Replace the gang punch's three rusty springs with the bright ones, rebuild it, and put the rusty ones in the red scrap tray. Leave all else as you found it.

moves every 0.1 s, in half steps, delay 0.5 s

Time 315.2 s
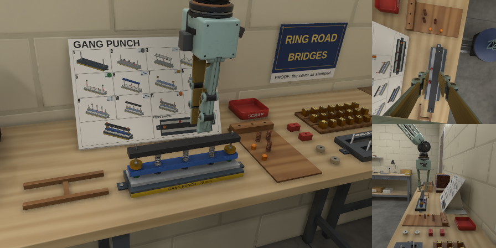C528 R514593435500600500535500406032e578437366

R581552552
R563572541
R545582527
R523582517
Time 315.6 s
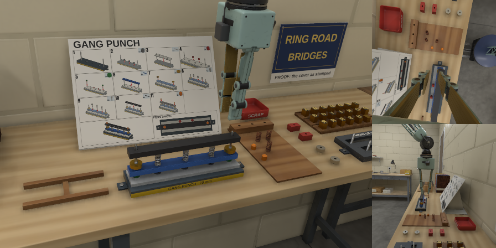C528 R533592448499600499535500406032e589435373

R511568508
R504548501
R502532500
R500514500
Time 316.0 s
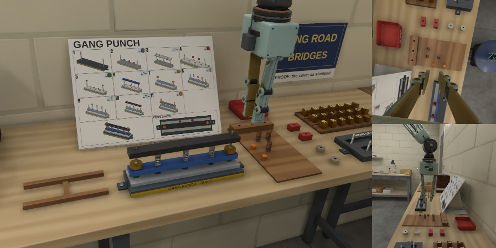C528 R550602459499600499535499406032e596440383

hold
hold
R498516500
R498532500
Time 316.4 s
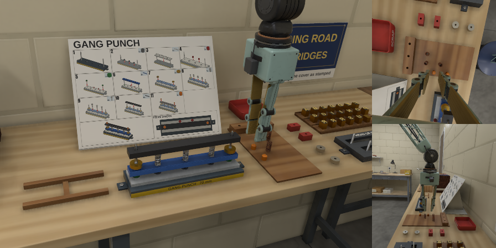C528 R553616461500600499535499406032e595447390

R498536500
R500524500
R500510500
R500504500
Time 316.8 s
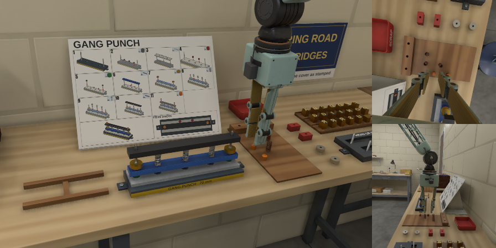C528 R554618461500600500535500406032e594448391

hold
R500500500500500500468
hold
hold
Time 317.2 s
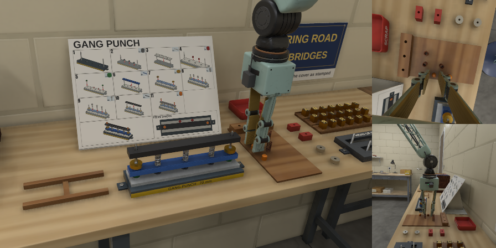C528 R553624461500600500535500406032e592452393

hold
hold
hold
hold
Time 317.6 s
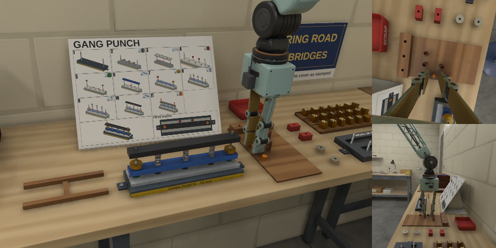C528 R553625461500600500535500406032e592452393

hold
R500486500
R500468500
R495450497
